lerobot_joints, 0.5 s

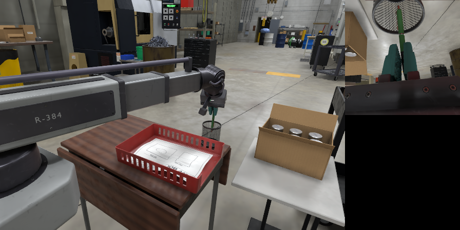R joints 18 120 120 14 -66 -31, 741 -183 861, 45 8 -89, -17 98 0, 8. Torso joints 554. Base. Camera -71 -461 1184, 80 47 -38, 51 -86 2
{"j1.pos": 18.0, "j2.pos": 120.1, "j3.pos": 120.1, "j4.pos": 13.7, "j5.pos": -66.3, "j6.pos": -30.9, "grip.pos": 9, "t1.pos": 553.6, "forward.pos": 0.0, "left.pos": 0.0, "turn_left.pos": 0.0}

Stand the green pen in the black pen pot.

{"j1.pos": 18.1, "j2.pos": 119.0, "j3.pos": 119.1, "j4.pos": 14.2, "j5.pos": -65.6, "j6.pos": -31.2, "grip.pos": 0, "t1.pos": 501.5, "forward.pos": 0.0, "left.pos": 0.0, "turn_left.pos": 0.0}
